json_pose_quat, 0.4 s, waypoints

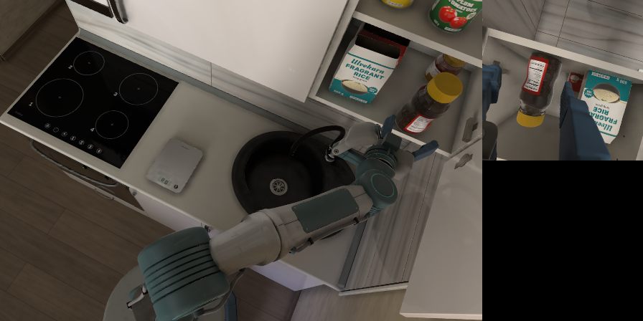R 622 -313 723, 95 -8 -32, 8 100 0, 90. Camera 84 -126 1414, 38 12 -92, 43 -90 6
{"arm": {"position": [0.622, -0.313, 0.723], "rotation": [0.584, 0.032, 0.811, -0.024], "gripper": 0.090}}

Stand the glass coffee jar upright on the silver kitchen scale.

{"arm": {"position": [0.709, -0.331, 0.723]}}
